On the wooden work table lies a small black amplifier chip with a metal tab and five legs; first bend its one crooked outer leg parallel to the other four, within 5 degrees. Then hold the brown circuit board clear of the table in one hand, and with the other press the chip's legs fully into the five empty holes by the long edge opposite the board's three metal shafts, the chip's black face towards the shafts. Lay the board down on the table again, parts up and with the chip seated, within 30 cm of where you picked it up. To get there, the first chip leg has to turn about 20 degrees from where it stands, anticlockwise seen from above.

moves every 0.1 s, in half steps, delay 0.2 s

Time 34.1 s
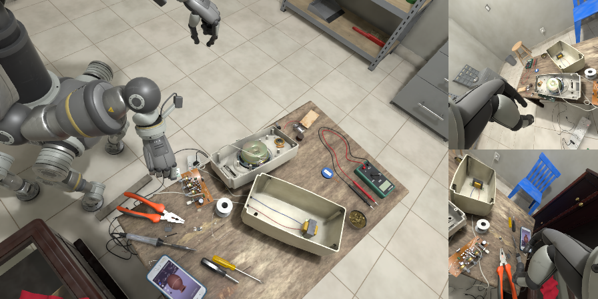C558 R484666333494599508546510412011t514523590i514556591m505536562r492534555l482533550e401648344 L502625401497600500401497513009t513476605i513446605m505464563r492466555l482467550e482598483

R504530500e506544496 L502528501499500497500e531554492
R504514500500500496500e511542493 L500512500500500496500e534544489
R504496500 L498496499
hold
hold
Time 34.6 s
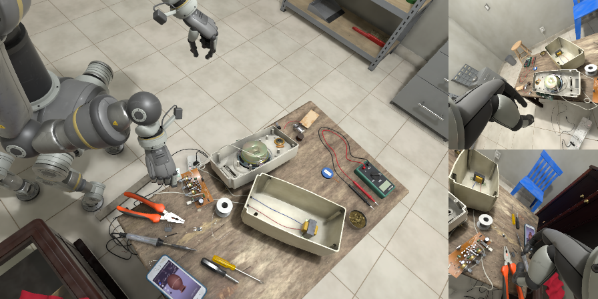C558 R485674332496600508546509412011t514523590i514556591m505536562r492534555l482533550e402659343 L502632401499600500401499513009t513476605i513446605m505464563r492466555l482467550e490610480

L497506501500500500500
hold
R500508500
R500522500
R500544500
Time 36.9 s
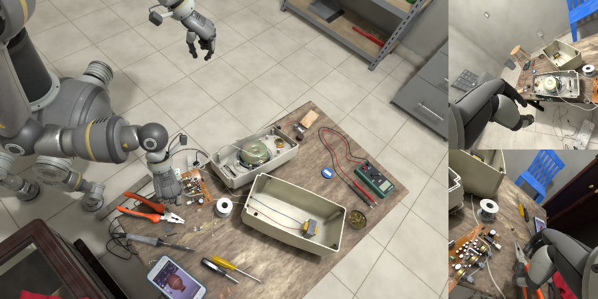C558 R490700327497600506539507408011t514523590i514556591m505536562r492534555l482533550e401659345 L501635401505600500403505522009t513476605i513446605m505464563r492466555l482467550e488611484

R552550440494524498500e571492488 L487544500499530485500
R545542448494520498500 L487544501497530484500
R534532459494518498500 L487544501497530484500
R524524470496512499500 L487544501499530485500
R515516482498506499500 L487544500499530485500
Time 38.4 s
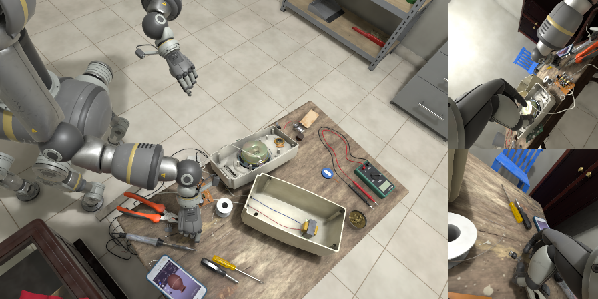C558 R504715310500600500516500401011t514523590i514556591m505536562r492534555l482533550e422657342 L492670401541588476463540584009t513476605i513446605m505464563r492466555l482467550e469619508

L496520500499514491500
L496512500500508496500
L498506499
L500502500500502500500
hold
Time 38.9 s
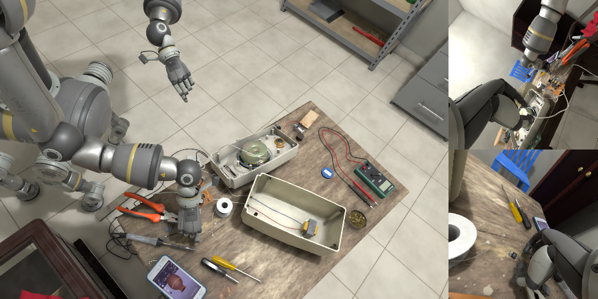C558 R504715310500600500516500401011t514523590i514556591m505536562r492534555l482533550e422656342 L491676401543585470477542588009t513476605i513446605m505464563r492466555l482467550e467620509

hold
hold
R504504500
R507506498500498500500
R509510499
R507512498
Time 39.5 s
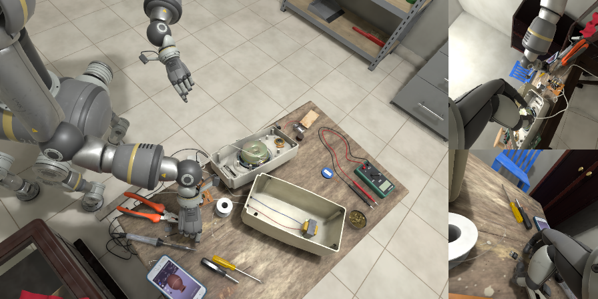C558 R505715310500600500516500401011t514523590i514556591m505536562r492534555l482533550e423656342 L491675401543585470477542588009t513476605i513446605m505464563r492466555l482467550e467620509

R507510498
R503508499
R500506500
hold
Ri500500501
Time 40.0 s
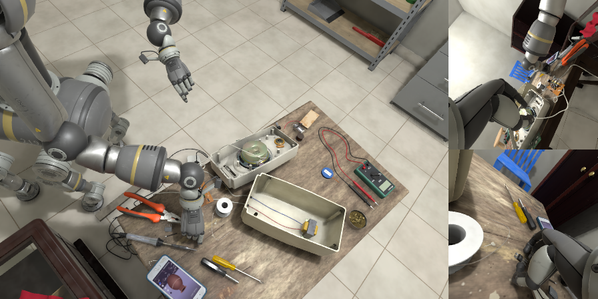C558 R506717309500600500517500401011t514523590i514556591m505536562r492534555l482533550e425656342 L491675401543585470477542588009t513476605i513446605m505464563r492466555l482467550e467620509

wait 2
R500506500
R499508502
R499508502i500501502
hold
Rt501499501
hold
R499508502502498501500t501501501i500499502
Rt500505500i500496501
hold
Ri500495501
Ri500496501
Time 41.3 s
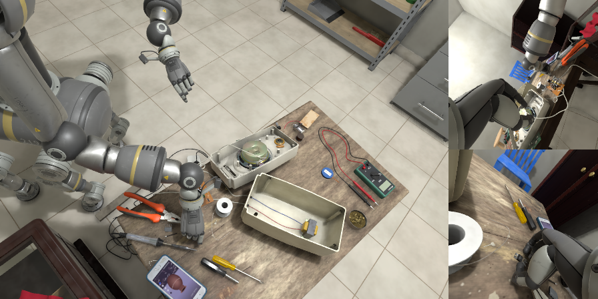C558 R507717309500600500517500401007t514525590i515554591m505536562r492534555l482533550e425656342 L491675401543585470477542588009t513476605i513446605m505464563r492466555l482467550e467620509

Rt500501500i500496501
Rt500502500i500496501
Ri500496501
Rt500499500i500501500
Rt500501499i500499499
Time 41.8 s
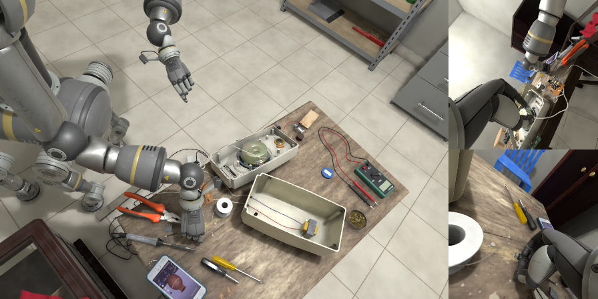C558 R507717309500600500517500401002t514528590i515548591m506536562r492534555l482533550e425656342 L491675401543585470477542588009t513476605i513446605m505464563r492466555l482467550e467620509

Rt501504498i501497498m500500497r500500497l501500498
hold
Rm500500497
Rm500500497r500500498l500500498
Rr500500498
Rm500500497r500500498l500500498
hold
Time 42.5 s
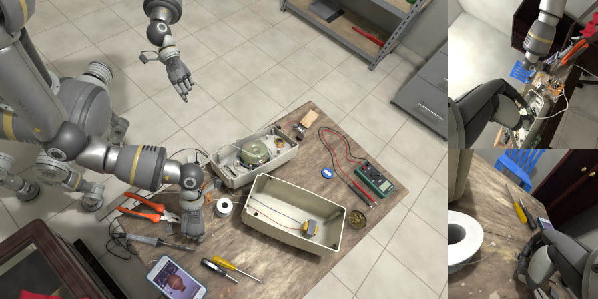C558 R507718309500600500517500401001t515529589i516548590m506536557r492534551l482533546e425656342 L491675401543585470477542588009t513476605i513446605m505464563r492466555l482467550e467620509

Rm500500497r500500498l500501498
R499502502
R499498502
R499490502i500496499m500501499r500501498l500501498
R500480500 L500500500
R498466499t500504499i500496499m500501499
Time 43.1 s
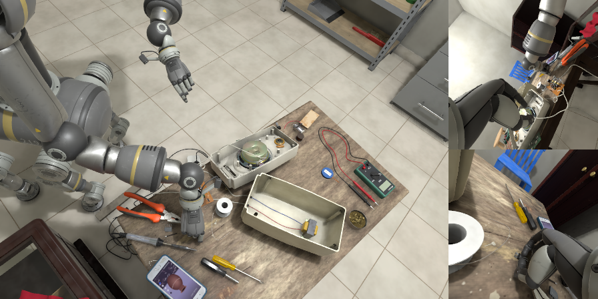C558 R507717310500600500517500402001t515529589i516548591m506537553r492534549l482534544e425656342 L491675401543585470477542588009t513476605i513446605m505464563r492466555l482467550e467620509

R497458501i501495499r500501499
R496456505505494498500i501495498
R494462511510486495500t501505498
R489474517515480493500
R487482523521476491500
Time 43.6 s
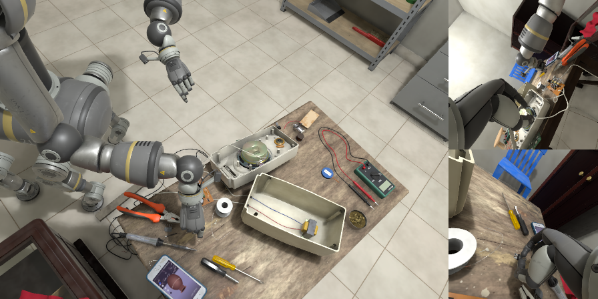C558 R506706311502600504522504403001t514529590i516547591m506538553r492535547l482535543e420656341 L491675401543585470477542588009t513476605i513446605m505464563r492466555l482467550e467620509

R486488527523472489500e453500476
R486490527523472489500
R486490527523472489500
R486490527523472489500
R486490525523472489500
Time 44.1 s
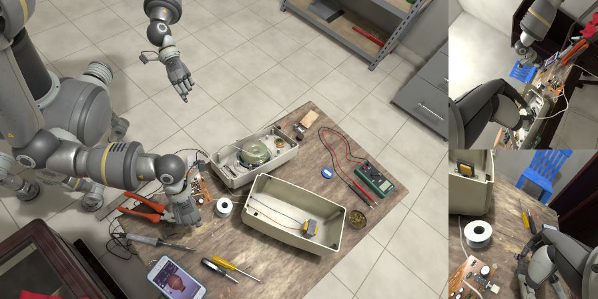C558 R502702319507596525547519414001t514529590i516547591m506538553r492535547l482535543e408657336 L491675401543585470477542588009t513476605i513446605m505464563r492466555l482467550e467620509

R486490527523472489500 L499500497
R486490527522470491500 L492498486
R486490527522470491500 L485496471
R488490526523472489500 L478494451
R486492525523472489500 L471492440e524526447
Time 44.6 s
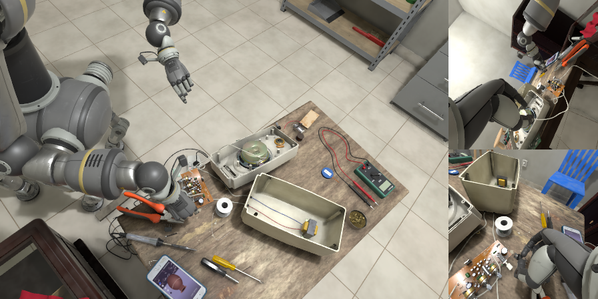C558 R498699327506588547570530435001t514529590i516547591m506538553r492535547l482535543e400654330 L489675398543585470477542588009t513476605i513446605m505464563r492466555l482467550e468621506

R486490525523472489500 L467490434e524528441
R488490527525472490500 L468488432e519528437
R487490529525472490500 L466488432e514528433
R488490527523472489500 L467492434e513528432
R488492527523472489500 L472494436e508526433
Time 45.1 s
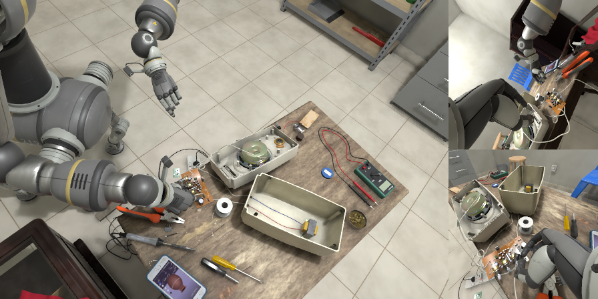C558 R495696335499575566587533463001t514529590i516547591m506538553r492535547l482535543e397652324 L481672381543585470477542588009t513476605i513446605m505464563r492466555l482467550e474629490

R490492528523470489500 L480498439e507522436
R490490528523470489500 L493504444e504516444
R488490527523472489500 L506514451e503512452
R487490529523472489500 L517518455e503508458
R489490530523472489500 L522522459e501506462
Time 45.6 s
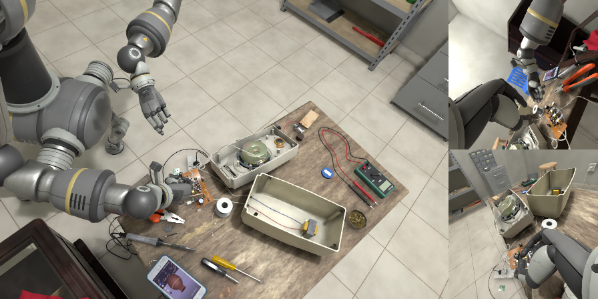C558 R491693343486560578596529495001t514529590i516547591m506538553r492535547l482535543e398651322 L477673365543585470477542588009t513476605i513446605m505464563r492466555l482467550e475634474

R490490528522472491500 L521520465e502504467
R490492528522472491500 L515516471e502504473
R491492524520474492500 L511510481
R492494521515480493500 L507506488
R494496515510486495500
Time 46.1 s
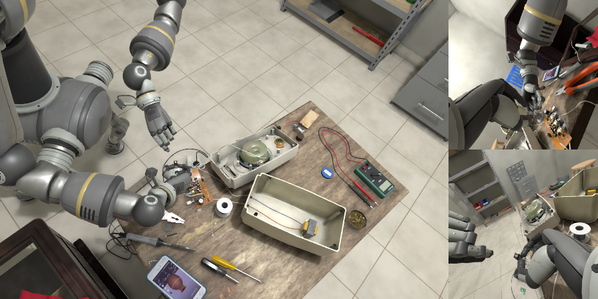C558 R488690350469545584595518525001t514529590i516547591m506538553r492535547l482535543e405652324 L482678356543585470477542588009t513476605i513446605m505464563r492466555l482467550e476635466

R497498509507492498500
R499498504504496500500
L500502500
hold
L500500500
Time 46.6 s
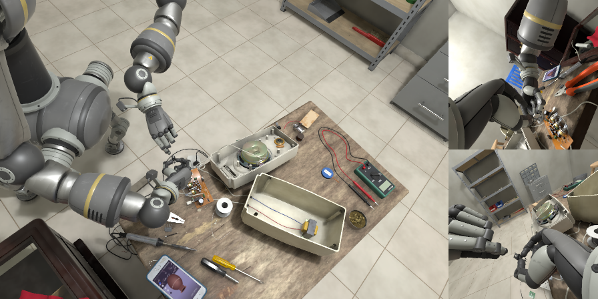C558 R486689353464541584593514533001t514529590i516547591m506538553r492535547l482535543e407652325 L482678355543585470477542588009t513476605i513446605m505464563r492466555l482467550e476635465

hold
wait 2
L503504499499494502500
L503508497496486505500
L504510495495480507500
L507512492493476508500
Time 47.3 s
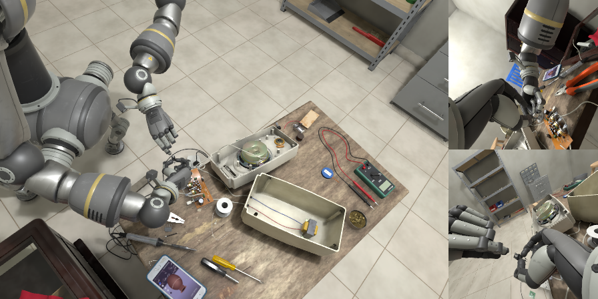C558 R486689353464541584593514533001t514529590i516547591m506538553r492535547l482535543e407652325 L482679355543586471472543586009t513476605i513446605m505464563r492466555l482467550e474637464

L509516493495476509500
L508516495495478507500e481518482
L508516495496486505500
L508518495497492501500
L508516495
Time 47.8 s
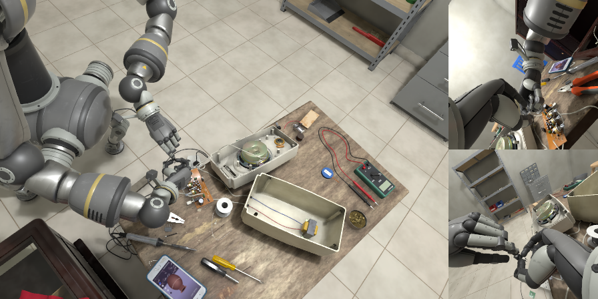C558 R486689353464541584593514533001t514529590i516547591m506538553r492535547l482535543e407652325 L485683354542587475453544577009t513476605i513446605m505464563r492466555l482467550e468643460

L504514495
L505510498
L503506499
hold
hold
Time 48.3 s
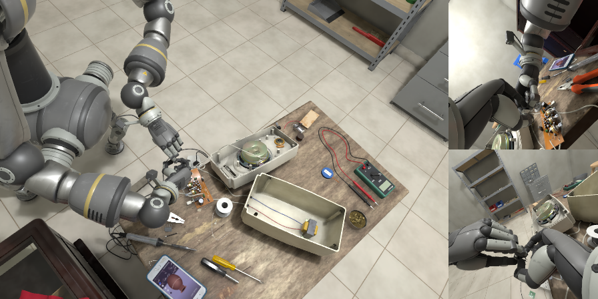C558 R486689353464541584593514533001t514529590i516547591m506538553r492535547l482535543e407652325 L486686353543587476452545576009t513476605i513446605m505464563r492466555l482467550e467644459

hold
Lt500496500i500502500
Lt500494500i500504500
hold
Lt500495500i500504500
Ri501494497r499501500 Lt500495500i500499500
Lt500495500i500499500
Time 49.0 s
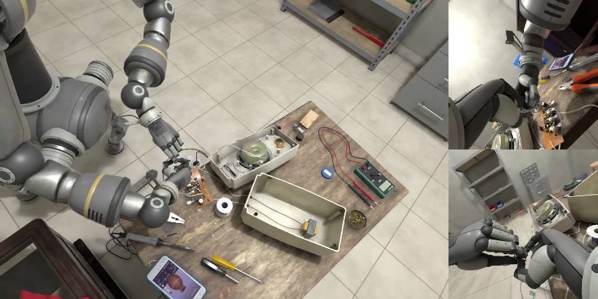C558 R486689353464541584593514533001t514529590i516547591m506538553r492535547l482535543e407652325 L486686353543587476452545576002t513470605i513449605m505464563r492466555l482467550e467644459

hold
Lt500496498i501507498m500500499
Lt501491496i502513496m500500498r500500498l500500498
Lt502484493i503517494m500500497
Lt502484493i503516494m500500497r500500497l501500498
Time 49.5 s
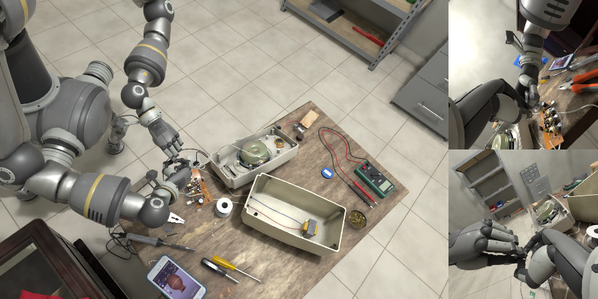C558 R486689352464541584593514533001t515529590i516547592m506538553r491536547l482535543e407652325 L486686353543587476452544576000t513467605i513450605m505464562r492466555l482467550e467644459

Rt501504499i501495497m500500501l500500501 Li502515494m500500497l501500498
Rr500500501 Lt502487495i500512495m500500497r500500498
Rt501503499i501497498m500500502r500499501 Lt501493497i498507497r500500498l500500498
Rm500499502r500499502l501499502 Lt502495498i499505498m500500497r500500498l500500498
Rm500499503 Lt503494498r500500498
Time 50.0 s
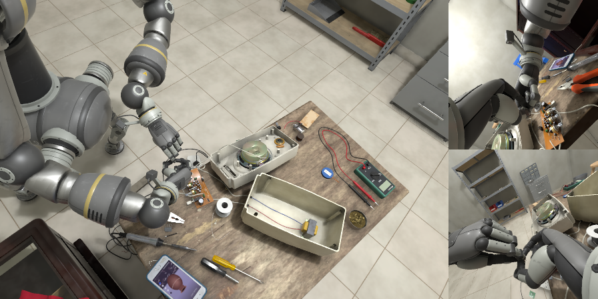C558 R486689353464541584593514533001t515528591i516547592m506538554r491536548l481535543e407652325 L486686353543587476452545576000t512465604i514453605m505463557r492466551l483467547e467644459

R500500500r500500502l501499502 Lm500500498r500500498l500499498
Rt500501500i500498499m500501500r500500501l500500501 Lt503492498i501506498m500499498r500499498
Rt500500501i499500500m500501498r500500499l500500499
Rt500499500i500501500 Li501507497m500499498l500499499
Lt502491497r500499499
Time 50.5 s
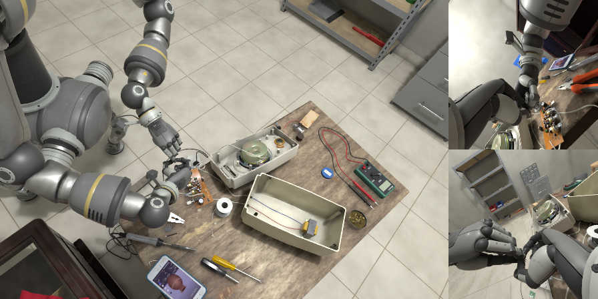C558 R487689353464541584593514533002t514528591i516548592m506538555r491535550l482534545e407652325 L486686353543587476452544576000t513466604i514452605m505463554r492466548l482466544e467644459

Rt500499500i500501500l500501499 Li501508497l500499499
Rt500498500 Lt502491496
Rt500495500i500505499m500500501l500501500 Lt502490496i502509497r499499499
Rt500492500i499509499m500499504r500500502l500500501
Rt499490500i498511499m500499506l501498503
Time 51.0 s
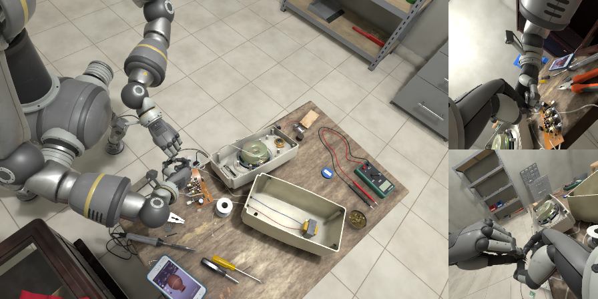C558 R486689353464541584593514533005t514526591i515550592m506538554r491535549l481535544e407652325 L486686353543587476452544576000t513465604i513452605m505462553r492465548l482465543e467644459

Rt499491501i498509500r500498503l500499503 Lt501491497
Rt499496500m500500504r500498503
Rr500499503l500500501
Ri500501500l501500501
Rr500500502l501500501
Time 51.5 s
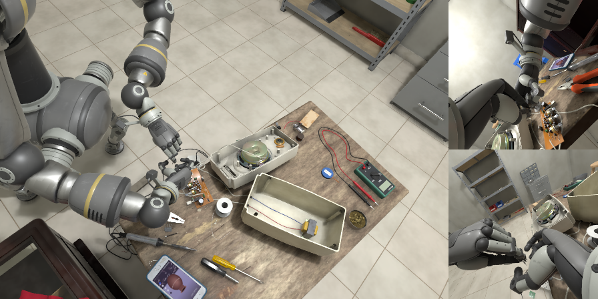C558 R486689353464541584593514533022t513515591i514563591m506537562r491533553l481534547e407652325 L486686353543587476452544576000t513465604i515453605m505462553r491464547l482465543e467644459

Rl500500501
Rl500500501
Rl500500501
R500502500 L500500500500504500500
R501506498 L500500500500510500500
R502510501501496503500 L502500501501518498500
R500512504506490507500 L501500503500524494500t502492497i500508497
R499512508507488509500 L501500503500530494500
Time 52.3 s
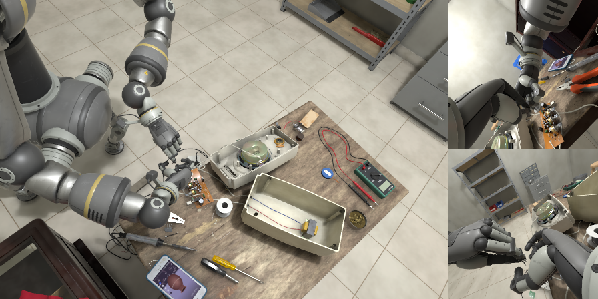C558 R487690352464541584593514533022t513515591i514563591m506537562r491533555l482534549e408652325 L486686353541587474456544578000t513465604i515453605m505462553r491464547l482465543e469643461

R499510508507488509500 L502500501500532494500e530470516
R500506506506490507500 L500500500500532494500
R500504504502494505500 L499502502500530494500
R499504504501496503500 L501502503501528496500
L502500501501524496500
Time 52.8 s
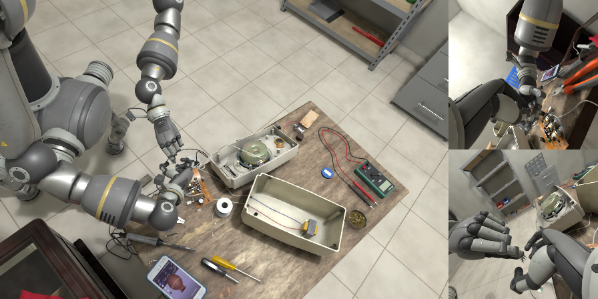C558 R486692354453533582588518543022t513515591i514563591m506537562r491533555l482534549e415652325 L486686352538585463483546587000t514465604i514453605m505462552r491464547l482465543e475636465

L500500500500518496500
L500500500499512497500
L502500501500506500500
hold
hold
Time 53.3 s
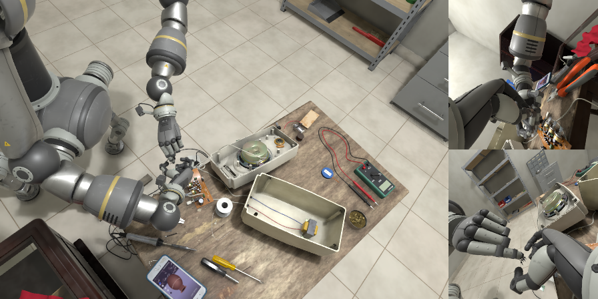C558 R486693354452532581588519544022t513515591i514563591m506537562r491533555l482534549e415652325 L486686353534584457500546589000t514465604i514453605m505462552r491464547l482465543e478633466

hold
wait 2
R504500500501498503500 Lt501490496i502510496
R506500500502496507500 Lt501489496i502511496
R508500501502494507500
R506500502502494505500
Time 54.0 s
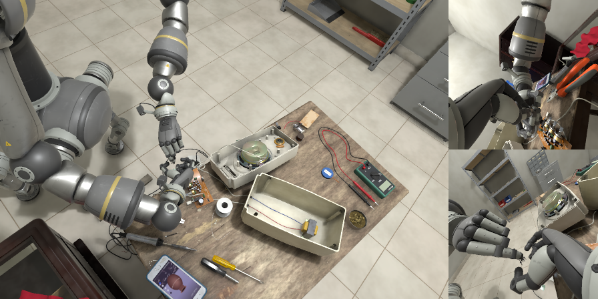C558 R487692354450531581587520546022t513515591i514563591m506537562r491533555l482534549e417651325 L486686353533584457500546589000t514465604i514453605m505462552r491464547l482465543e478633466

R506500502
R504502500
hold
R504500500
Rt501500499
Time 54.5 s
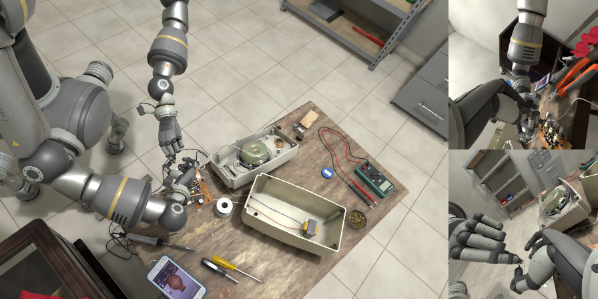C558 R488693354447529580585522548022t513515591i514563591m506537562r491533555l482534549e421651325 L486686353533584457500546589000t513465604i514453605m505462552r491464547l482465543e478633466

R504500500
hold
Rt500501500
R502500501
hold
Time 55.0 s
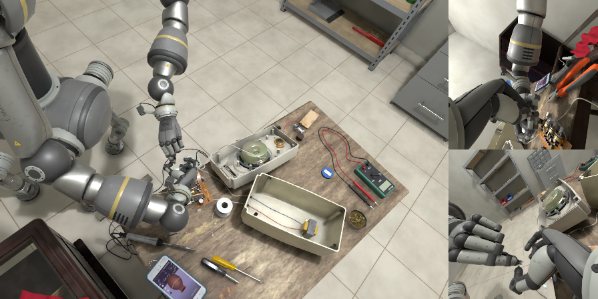C558 R488693354447529580585522548022t514515590i514563591m506537562r491533555l482534549e421650326 L486686353533584457500546589000t513465604i514453605m505462552r491464547l482465543e478633466

R498500499
R494498500
R494498500
R494498500
R494500500
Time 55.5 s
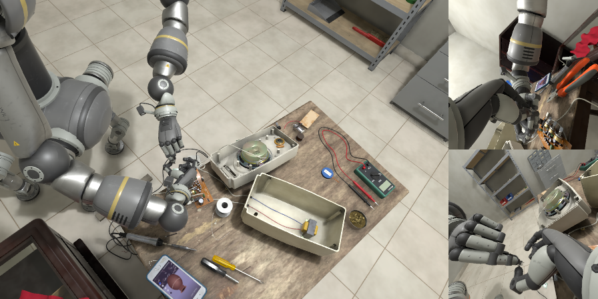C558 R488692354447529580585522548022t513515590i514563591m506537562r491533555l482534549e420651325 L486686353533584457500546589000t513465604i514453605m505462552r491464547l482465543e478633466

hold
R498500499
R498500499
hold
hold
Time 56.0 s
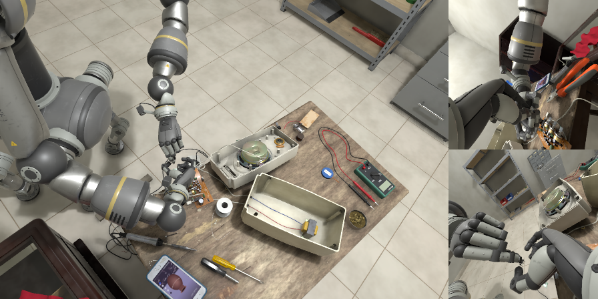C558 R487692354447529580585522548022t514516590i514563591m506537562r491533555l482534549e419651325 L486686353533584457500546589000t513465604i514453605m505462552r491464547l482465543e478633466

R502500501500502500500
R504500500501506496500
R506500500502506494500
R506502500501506496500
hold
R503500499
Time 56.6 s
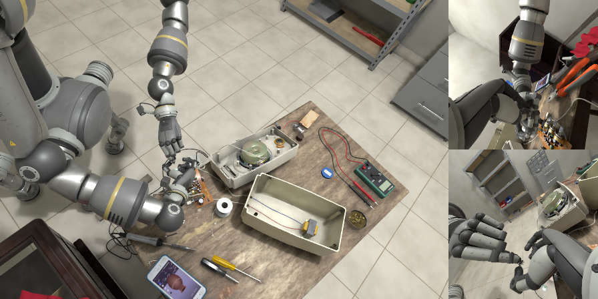C558 R488693354451529582587519545022t514516590i514563591m506537562r491533555l482534549e418651326 L486686353533584457500546589000t513465604i514453605m505462552r491464547l482465543e478633466

R504500500
R504500500
hold
R503500499
hold
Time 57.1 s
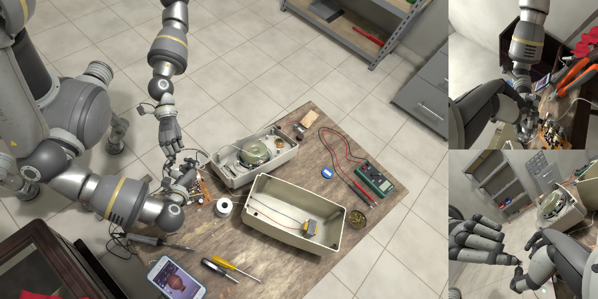C558 R489693354452529583588519544022t514516590i514563591m506537562r491533555l482534549e419651326 L486686353533584457500546589000t513465604i514453605m505462552r491464547l482465543e478633466

Rt500499500
R497500501
R496500500
R494498500t500501500
R496498500
